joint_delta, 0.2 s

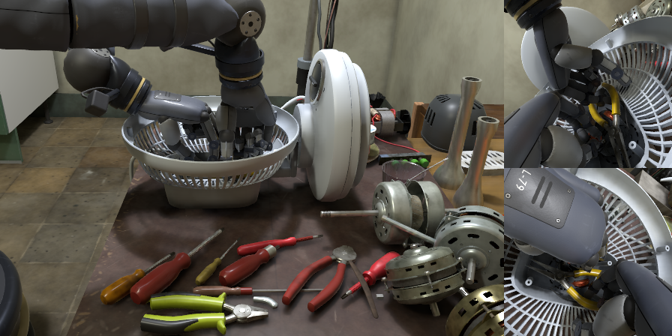R joints 82 -10 -84 20 85 -77 -47, 657 -7 66, -8 -47 -88, 23 85 -47, 17, tips 16 25 125, 15 70 125, 6 43 74, -10 40 66, -21 39 60. L joints 76 25 -101 99 -164 75 -83, 611 57 49, 32 3 -95, -94 -6 -33, 3, tips 16 -40 122, 24 -57 124, 6 -59 123, -10 -41 61, -21 -41 55. Torso joints 351. Camera 666 -646 396, 3 89 -45, 100 -2 2

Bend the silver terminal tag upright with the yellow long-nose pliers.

R498512508516504507506486t500511498i501489498m500500497r500500497l501500497 L494499496492502493501501t499502500i500499500m500503500r500500500l500501500
